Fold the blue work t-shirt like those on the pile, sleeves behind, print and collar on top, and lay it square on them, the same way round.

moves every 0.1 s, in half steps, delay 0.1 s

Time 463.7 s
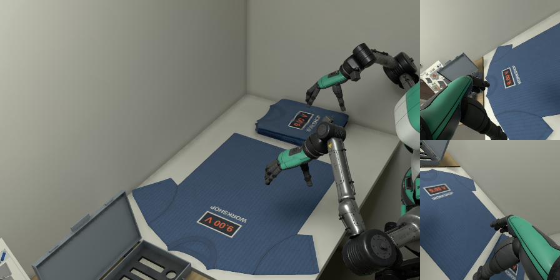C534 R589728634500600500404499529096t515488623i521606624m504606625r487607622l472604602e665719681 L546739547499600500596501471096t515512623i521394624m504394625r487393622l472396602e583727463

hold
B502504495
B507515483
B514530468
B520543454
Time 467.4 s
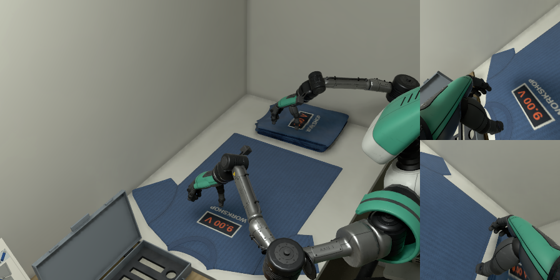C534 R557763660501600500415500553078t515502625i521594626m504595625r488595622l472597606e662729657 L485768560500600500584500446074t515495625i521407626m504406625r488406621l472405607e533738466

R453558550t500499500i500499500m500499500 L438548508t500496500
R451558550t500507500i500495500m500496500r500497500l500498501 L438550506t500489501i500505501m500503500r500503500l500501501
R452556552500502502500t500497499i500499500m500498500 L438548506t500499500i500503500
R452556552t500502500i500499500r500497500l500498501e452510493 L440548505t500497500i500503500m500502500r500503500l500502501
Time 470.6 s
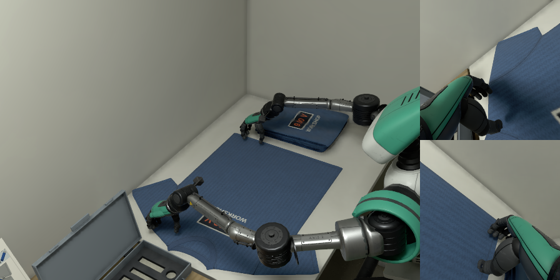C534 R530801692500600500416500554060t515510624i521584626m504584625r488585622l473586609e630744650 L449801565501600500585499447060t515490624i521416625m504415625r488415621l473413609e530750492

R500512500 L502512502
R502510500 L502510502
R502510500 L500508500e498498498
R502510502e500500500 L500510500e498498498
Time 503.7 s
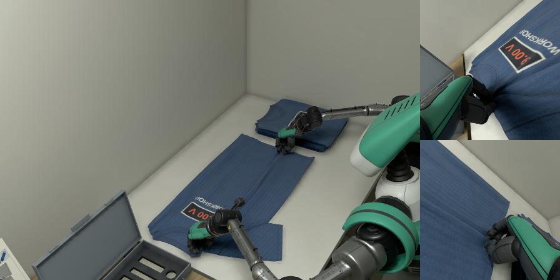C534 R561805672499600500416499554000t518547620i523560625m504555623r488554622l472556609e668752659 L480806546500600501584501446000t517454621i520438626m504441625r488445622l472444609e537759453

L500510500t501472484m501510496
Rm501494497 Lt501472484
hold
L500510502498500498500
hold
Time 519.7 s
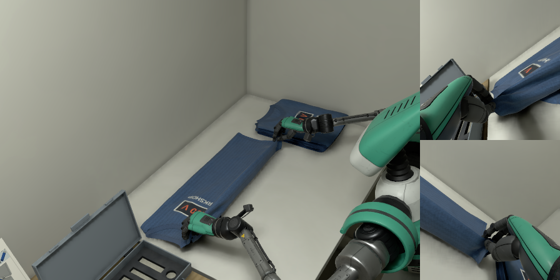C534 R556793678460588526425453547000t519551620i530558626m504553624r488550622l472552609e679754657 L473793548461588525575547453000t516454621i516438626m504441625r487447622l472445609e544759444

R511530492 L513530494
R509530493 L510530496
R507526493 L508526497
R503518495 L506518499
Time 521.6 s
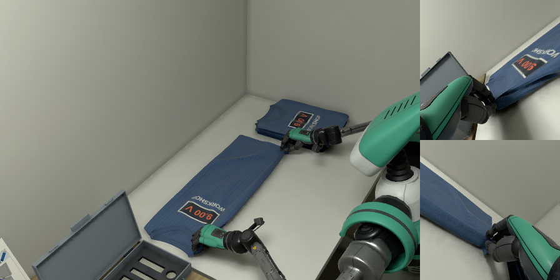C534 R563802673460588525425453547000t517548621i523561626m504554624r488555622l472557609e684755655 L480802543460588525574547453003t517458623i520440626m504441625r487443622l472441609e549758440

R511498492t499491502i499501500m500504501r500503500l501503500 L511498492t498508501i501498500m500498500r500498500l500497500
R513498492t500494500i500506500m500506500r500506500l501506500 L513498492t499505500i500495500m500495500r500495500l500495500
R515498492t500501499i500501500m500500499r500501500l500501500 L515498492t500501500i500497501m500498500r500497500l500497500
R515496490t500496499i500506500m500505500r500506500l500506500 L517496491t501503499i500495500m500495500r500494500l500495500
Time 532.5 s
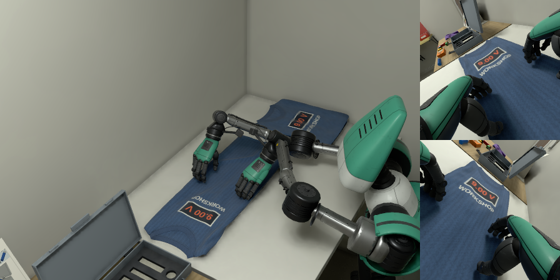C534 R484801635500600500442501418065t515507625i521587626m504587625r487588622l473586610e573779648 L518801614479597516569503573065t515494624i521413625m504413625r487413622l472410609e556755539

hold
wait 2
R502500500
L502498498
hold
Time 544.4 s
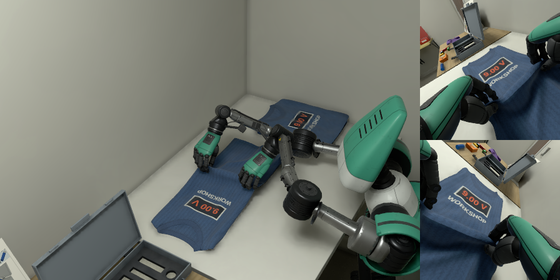C534 R485793635495600499441496419002t514542622i517559625m504559625r488555622l473556609e574779649 L519792613476596515571506571001t520458623i528443626m504442626r488443620l472447609e556752539

R502454500497502509500r500498499 L502456500499504506500m501512494r500501500e510474500
R502454500497504509500m501490496 L502456500497504509500t500467481r500501500e510476500
R502454500498504511500 L502454500497504509500t500466481m501513494r500501500e510478496
R502454500498504512500t506531483r500498500l500499500 L502454500497506509500i491521490r500501500e510476498
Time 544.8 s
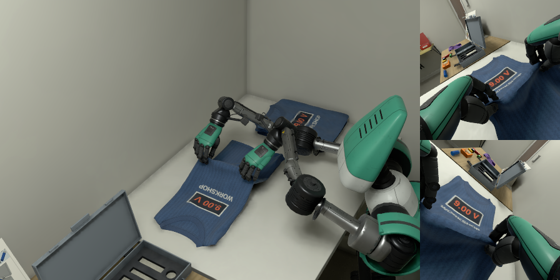C534 R485783635489599498440491421002t514542622i516560625m504558625r488555622l473556609e574776650 L519783613471595515572511569000t521458623i528444626m504443626r488444620l472448609e558747538

R502454502498504512500 L502454500498506511500r500501500l500501500
R502454500498506512500 L502454500498506511500i492522490r500501500
R504456499498506514500 L502456500500508512500i493523489r500501500
R502456500496506515500t506532482 L502456500498508512500i495524489r500501500
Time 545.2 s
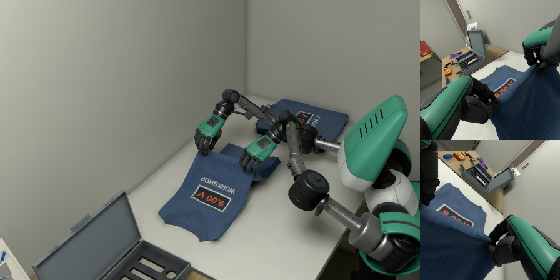C534 R485774635480598497438485423002t514542622i516560625m504559625r487554622l472555609e575775652 L519773613465593514574517565000t519457623i523442626m504444626r488445620l472449609e560742538

R502454500497506517500 L504456499498508512500r500501500
R504454499497506517500m500489495 L504454499498508514500r500501500
R504456499497508517500 L502456500498510514500r500501500
R504458499497508517500 L502458500498510514500r500502500e510476488
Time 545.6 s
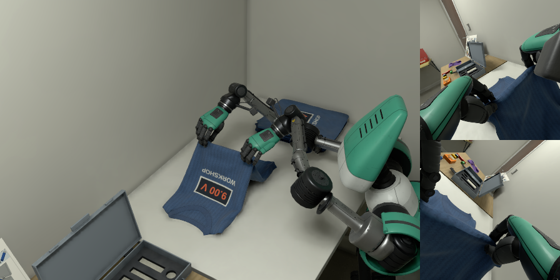C534 R485764635468595496437476426002t514542622i516560625m504559625r487554622l472555609e577776654 L519764613457589516576525560000t518457623i521442627m504444626r488447620l472449609e562738536

R502464500499508516500 L502464500498508512500e510478488
R502470500498506512500 L504470499500506510500e509482491
R502476498498504511500 L502476500499504508500r500502499
R502484498499504508500 L502484498499504504500
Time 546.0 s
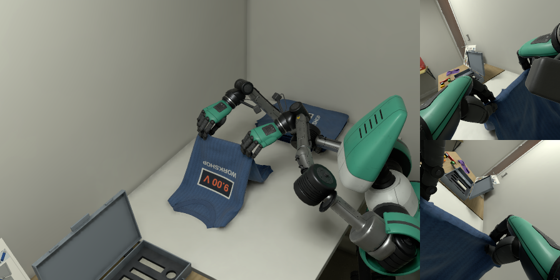C534 R485757635458591497436468430002t514543622i516560625m503559625r487554622l472555609e578777656 L519757614451585517576532556000t519457623i521441627m504444625r488448620l472449609e563734534

R500492500
hold
hold
hold
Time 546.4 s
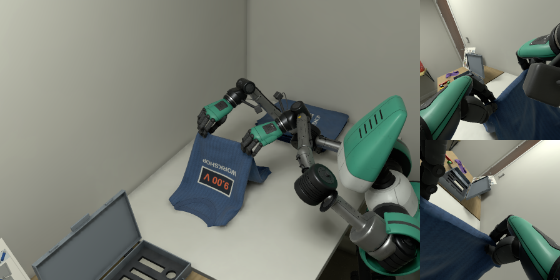C534 R485755635456590497436466431002t514543622i516560625m503559625r487554622l472555609e578778657 L519755613450585518577534555000t519457623i521441627m504444625r488449620l472449609e564733533

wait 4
R502496500 L502496500500500502500
R504482499e504486499 L504484499e490510502
R506462499500500502500e509466493 L506464499500500502500e485514504
R508444499e512448484 L506448497500500502500e487508508
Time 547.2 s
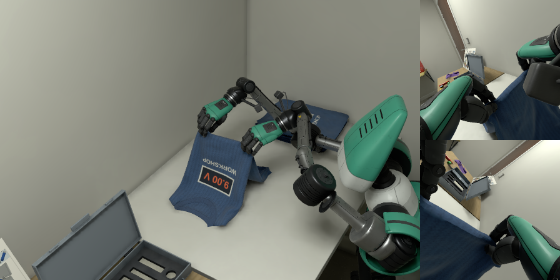C534 R485753635456590497436466431002t514543622i516560625m503559625r487554622l472555609e578777657 L519753613450585518577534555000t519457623i521441627m504444625r488449620l472449609e563734533

R508436497500500502500e511438478 L508440497e496500511
R504446497e511440480 L504448499500500502500e502496510
R500460500e514448484 L498460500e505490507
R498464502e514448486 L498462500e507486507
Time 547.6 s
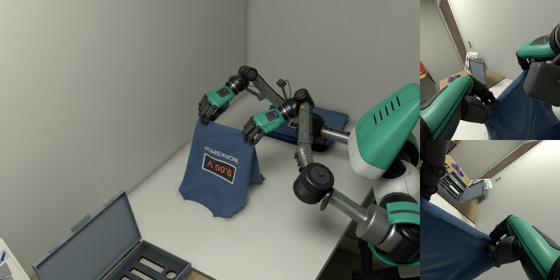C534 R486741635455589497437466430002t514543622i516560625m503559625r487554622l472555609e580764653 L520741613449584518576535555000t519457623i521441627m504444625r488449620l472449609e562734535

R498460500e514446486 L500460500e509484507
R500462498500502502500e512450486 L500464500e511484506
R500464500e514448484 L500464500e511486508
R498462500500500500500e513442482 L498462500e514488510
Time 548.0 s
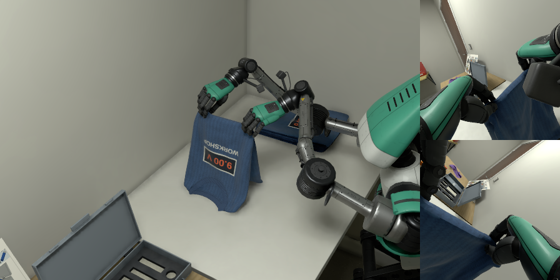C534 R486733635454589497437466431002t514543622i516560625m503559625r487554622l472555609e583753650 L520733613449584518576535555000t519457623i521441627m504444625r488449620l472449609e564731537

R498464500e511440480 L496464501500500498500e514494512
R496478501500500498500e511450482 L496476501e514504514
R494494501e508470487 L494492499e512518514
Re503490491 L496504499e504524512
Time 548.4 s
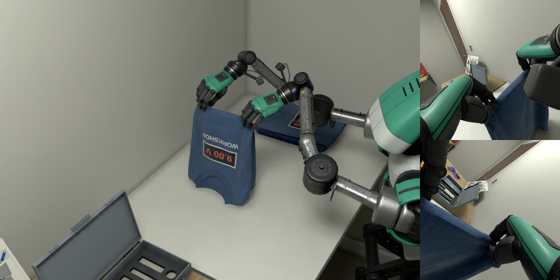C534 R485727635455589497437466431002t514543622i516560625m503559625r487554622l472555609e586741646 L519727613450585518577534554000t519457623i521441627m504444625r488449620l472449609e567729539

hold
hold
R502494500
L504494499
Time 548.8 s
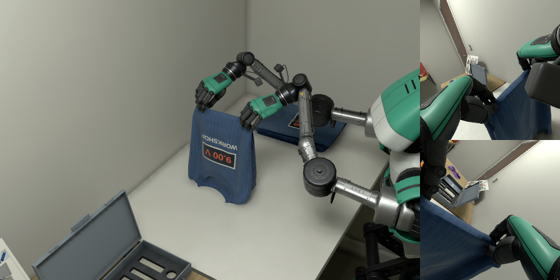C534 R484728635456590497436466431002t514543622i516560625m503559625r487554622l472555609e586740645 L519728613450585518577534554000t519457623i521441627m504444625r488449620l472449609e568732541

hold
hold
hold
hold
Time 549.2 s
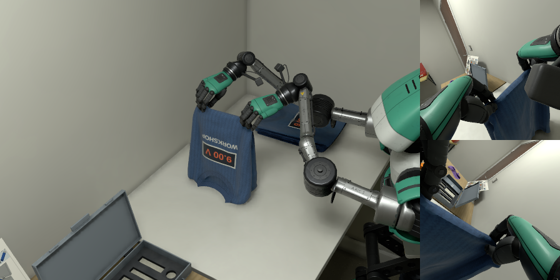C534 R485728635456590497436466431002t514543622i516560625m503559625r487554622l472555609e586741645 L519728613450585518577534554000t519457623i521441627m504444625r488449620l472449609e568732541

hold
hold
hold
hold
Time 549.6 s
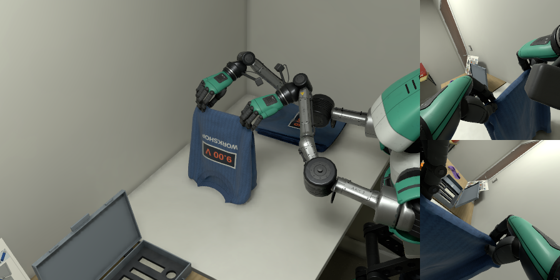C534 R485728635456590497436466431002t514543622i516560625m503559625r487554622l472555609e586740645 L519728613450585518577534554000t519457623i521441627m504444625r488449620l472449609e568732541

hold
hold
hold
hold
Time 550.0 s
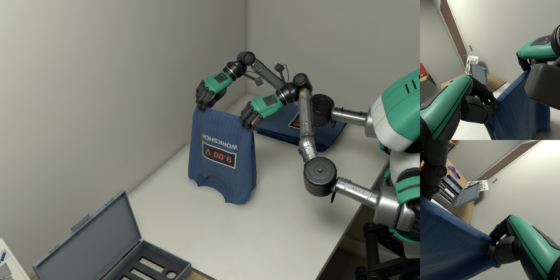C534 R485728635455590497436466431002t514543622i516560625m503559625r487554622l472555609e586740645 L519728613450585518577534554000t519457623i521441627m504444625r488449620l472449609e568732541

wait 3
R500490500 L502492500
R502482500 L502484500e502484498
R502472498 L502474500e501466496
R502468498 L502468500e504460497
R502464500 L502462498502500500500e506458499
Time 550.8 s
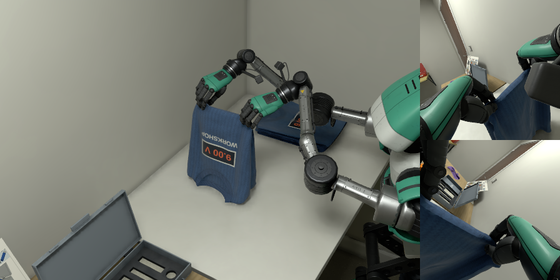C534 R485725635455589497436466431002t514543622i516560625m503559625r487554622l472555609e586738644 L519725613450585518577534554000t519457623i521441627m504444625r488449620l472449609e568729540

R500458502500502502500 L502456498e509456493
R498454500498506502500 L495456493500506502500e504454485
R492454499497512505500 L486456488497512505500e498460476
R488460500497516505500 L475458482497516507500e492466463
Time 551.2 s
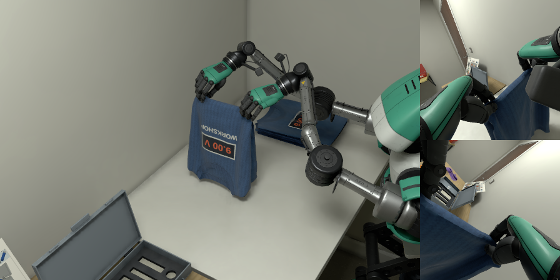C534 R484717635455589497436465432002t514543622i516560625m503559625r487554622l472555609e585730643 L518717613450584519577534554000t519457623i521441627m504444625r488449620l472449609e570720539

R484464501495518507500 L468462479497518507500e489470457
R484466501495520507500e504494497 L466468477497520507500e488474449
R484472501493522509500e495500495 L466474477497522509500e486488448
R482480501493524509500e495508495 L461478474498524511500
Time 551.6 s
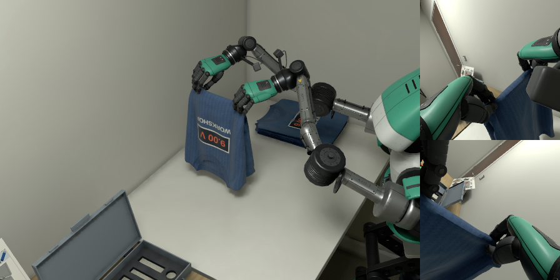C534 R481710635451587500429461441002t513543622i516560625m503559625r487554622l472555609e585726641 L512710609448583522581539543000t519457623i521441627m504444625r488449619l472449609e568714530

R479480497493524509500e497508496 L457480472498524511500
R481492497495526509500 L453490471496524511500
R479494497496526511500 L451494473498526511500
R479494497496528511500 L450492476498528512500
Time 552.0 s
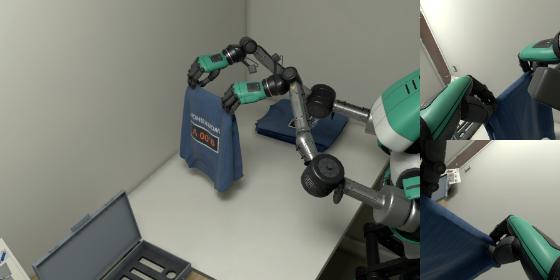C534 R477707636447585505423454456002t513543622i516560625m503559625r487554622l472555609e585729640 L503707604447580529585546527000t519457623i521441627m504444625r488449619l472449609e564715519

R481498495496528511500 L449498474498528512500
R483500495496528511500 L449498474500528512500
R483500493496526513500i503477491 L447500474502528512500
R483500493498526512500 L446500478502526512500
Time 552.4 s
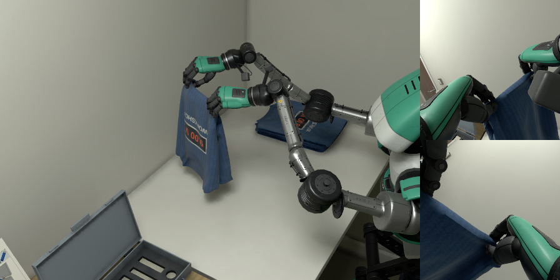C534 R473706635442581514419447474002t513543622i516560625m503559625r487554622l472555609e584733639 L492706600448576538584553509000t519457623i521441627m504444625r488449619l472449609e561720509

R483500493498526511500r500498499 L448498478500526512500
R485498492498526511500t505533482i491482492m501487494r500497499l500499500 L450498480502526512500
R487500492500524510500t506533482 L452498481502524512500
R486498490500522510500i493482491 L455500483504522510500
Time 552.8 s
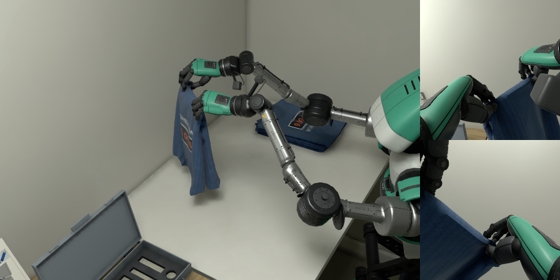C534 R469706635440576523420440490000t513543622i527555625m504560626r487553622l472554609e583735637 L481706596450573548580559493000t519456623i521441627m504444625r488449619l472449609e560725502

R487500494499522508500t509532482i499479490m501486494l500499500 L457498485504522510500
R489500496501518508500 L464498488503518508500
R491500493501514506500 L472496490503514506500
R495498495501512504500t509533482 L481498493501510506500
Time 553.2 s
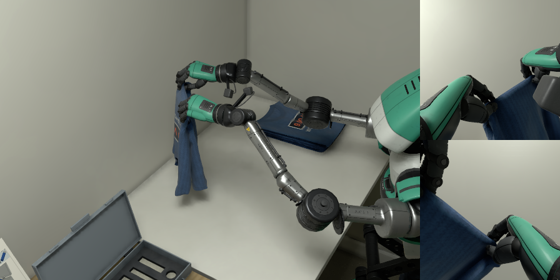C534 R466706633439573532424435502000t511543622i522557625m503560627r487553622l472553609e581735633 L472706593454569556575564483000t519456623i521441627m504444625r488450619l472449609e559728501

R497496496501508504500 L485498494501508506500
R498498498501506504500 L489498496
R498500500500504502500 L493498497502504502500
hold
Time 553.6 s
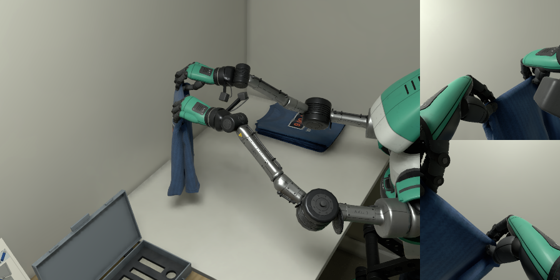C534 R464706633439571536426433506000t511543622i522557625m504560627r487553622l472553609e581735631 L468706592455567559572567479000t520456623i521441627m504444625r488450619l472449609e559729502

L500498500
L500498500
hold
hold
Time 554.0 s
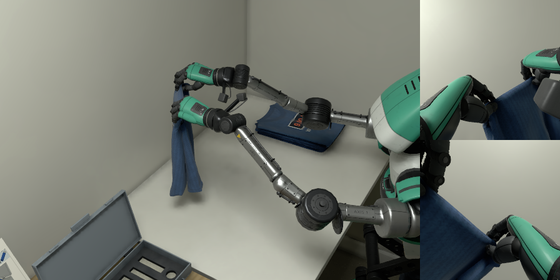C534 R464706633440571537426433507000t511543622i522557625m504560627r487553622l472553609e581734630 L468706592456567560571567478000t520456623i521441627m504444625r488450619l472449609e559729503

hold
hold
hold
hold
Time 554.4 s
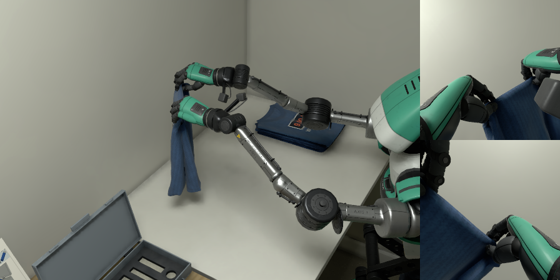C534 R464706633440571537426433507000t511543622i522557625m504560627r487553622l472553609e581734630 L467706592456567560571567478000t520456623i521441627m504444625r488450619l472449609e559729503

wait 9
R502496498e498506486
Re494512475
R502498498e493514471
Re496514474
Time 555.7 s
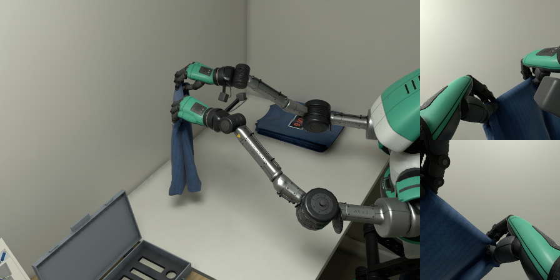C534 R464706632440571537426433507000t511543622i522557625m504560627r487553622l472553609e580735628 L468706592456567560571567478000t520456623i521441627m504444625r488450619l472449609e559729503

L502498500
hold
hold
hold
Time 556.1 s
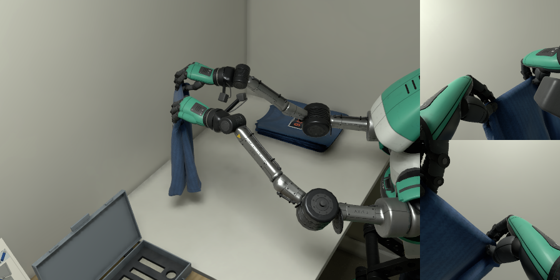C534 R464706632440571537426433507000t511543622i522557625m504560627r487553622l472553609e580737624 L468706592456567560571567478000t520456623i521441627m504444625r488450619l472449609e559729502

hold
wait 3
B500499496
B500496485
B500492471
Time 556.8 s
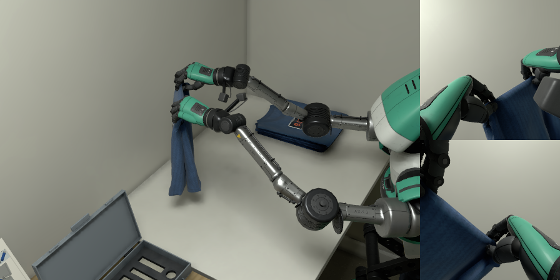C534 R465706633440571537426433507000t511543622i522557625m504560627r487553622l472553609e580737625 L468706593456567560571567478000t520456623i521441627m504444625r488450619l472449609e559729503

B499488458
B498484446
B498482436
B498480428
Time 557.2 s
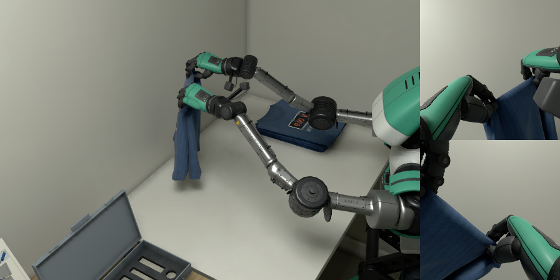C534 R475706659444571544427433515000t511543622i522557625m504560627r487552622l472553609e589737638 L474706618463567565568567470000t520456623i521441627m504444625r488450619l472449609e555729519

B498479424
B497477422
B497478422
B498479425
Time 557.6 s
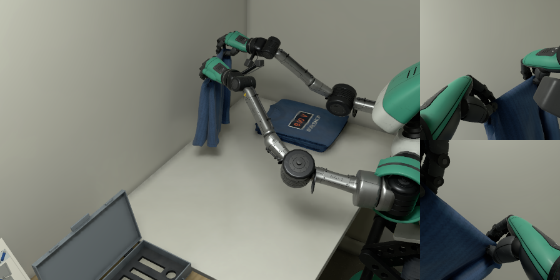C534 R505706705455571554432433530000t511543622i522557625m504560627r487552622l472553609e612737660 L495706665478567571560567456000t520456623i521441627m504444625r488450619l472449609e553729551

B498481431
L499498494500500500500 B498483439
B499486450
B500489462
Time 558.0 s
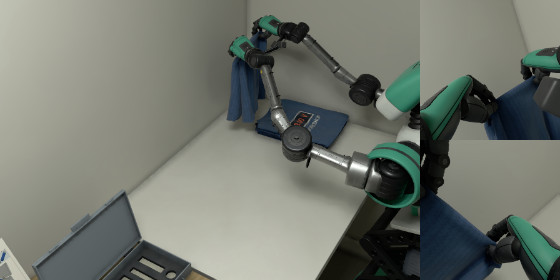C534 R541706741466571562440433544000t511543622i522557625m504560627r487552622l472553609e636737675 L523706705492567574550567445000t520456623i521441627m504445625r488450619l472449609e557729581

B500493476
B500497489
hold
hold
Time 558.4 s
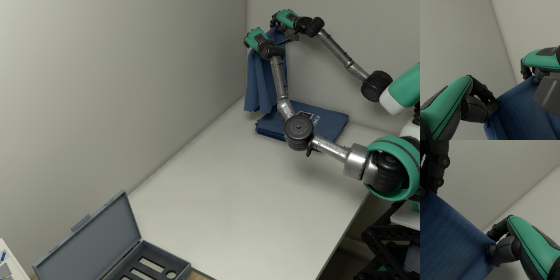C534 R557706754471571564443433548000t511543622i522557625m504560627r487552622l472553609e647737680 L537706719498567574546567441000t520456623i521441627m504445625r488450619l472449609e560729592

hold
hold
hold
hold
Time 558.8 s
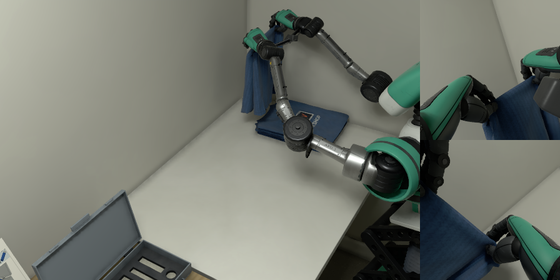C534 R556706753472571565443433548000t511543622i522557625m504560627r487552622l472553609e646737680 L536706718498567574546567441000t520456623i521441627m504445625r488450619l472449609e560729592

hold
hold
hold
hold
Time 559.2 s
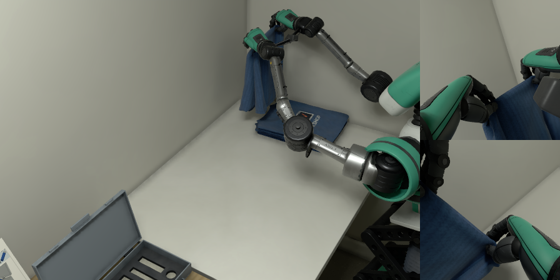C534 R556706753472571565443433548000t511543622i522557625m504560627r487552622l472553609e646737680 L536706718498567574546567441000t520456623i521441627m504445625r488450619l472449609e560729592

hold
hold
hold
hold
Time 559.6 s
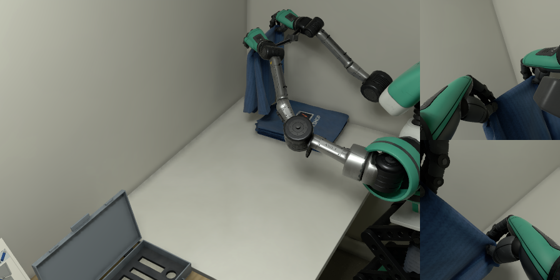C534 R556706753472571565443433548000t511543622i522557625m504560627r487552622l472553609e646737680 L536706718498567574546567441000t520456623i521441627m504445625r488450619l472449609e560729592

hold
hold
hold
hold
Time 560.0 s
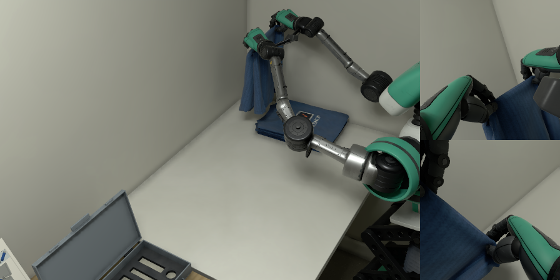C534 R556706753472571565443433548000t511543622i522557625m504560627r487552622l472553609e646737680 L536706718498567574546567441000t520456623i521441627m504445625r488450619l472449609e560729592

hold
hold
hold
hold
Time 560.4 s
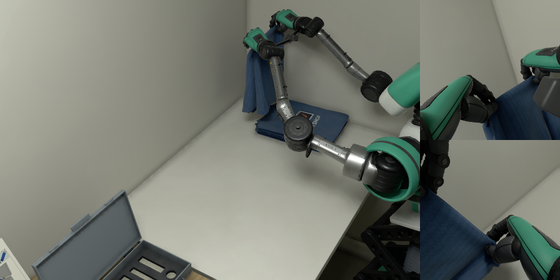C534 R556706753472571565443433548000t511543622i522557625m504560627r487552622l472553609e646737680 L536706718498567574546567441000t520456623i521441627m504445625r488450619l472449609e560729592

hold
hold
hold
hold
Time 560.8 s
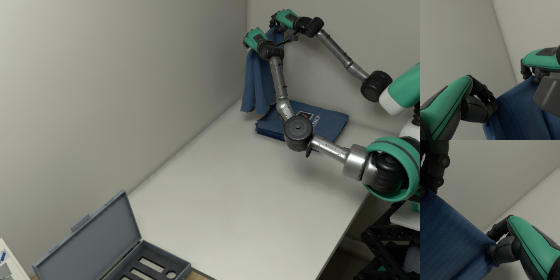C534 R556706753472571565443433548000t511543622i522557625m504560627r487552622l472553609e646737680 L536706718498567574546567441000t520456623i521441627m504445625r488450619l472449609e560729592

hold
hold
hold
hold
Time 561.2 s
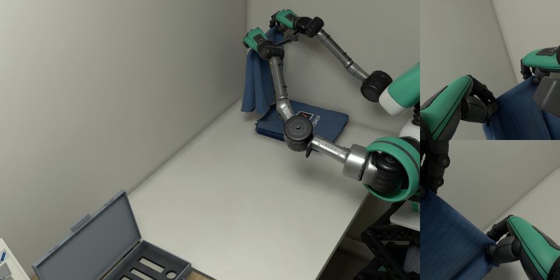C534 R556706753472571565443433548000t511543622i522557625m504560627r487552622l472553609e646737680 L536706718498567574546567441000t520456623i521441627m504445625r488450619l472449609e560729592

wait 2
R497500505502500502500 L496498503502500502500
R493500509503500504500 L493500507503500504500
R488502514503500506500 L488502514505498503500
R485504519505500507500 L485504519507498505500
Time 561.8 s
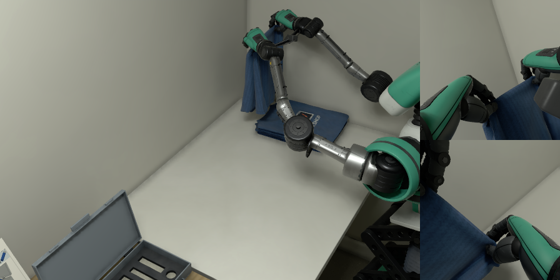C534 R556706754471570565444432547000t511543622i522557625m504560627r487552622l472553609e646737680 L535706719497566575545568442000t520456623i521441627m504445625r488450619l472449609e560729593

R481508523507500507500 L479508522509500507500
R480512525507500507500 L477512522509500507500
R481516523505500507500 L479516524507500505500
R485520523505500505500 L483520521505500503500
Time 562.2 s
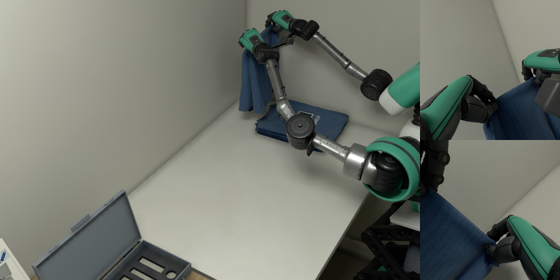C534 R552708758468566568447428545000t511543622i522557625m504560627r487552622l472553609e645734679 L531708723494562578543572446000t520456623i521441627m504445625r488450619l472449609e562730596

R489526520 L489526520
R490532516 L490532516
R494538511e503508508 L492536511
R497542509 L495540507
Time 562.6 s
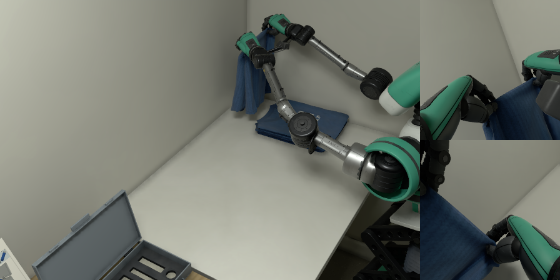C534 R549713763466564569449426543000t511543622i522557625m504560627r487552622l472553609e645733678 L528714728494561579541574447000t520456623i521441627m504445625r488450619l472449609e566732600

R503542504 L502542502
R510542496 L510540496
R515536492498500498500 L517536491498500498500
R522532488497500496500 L520530487
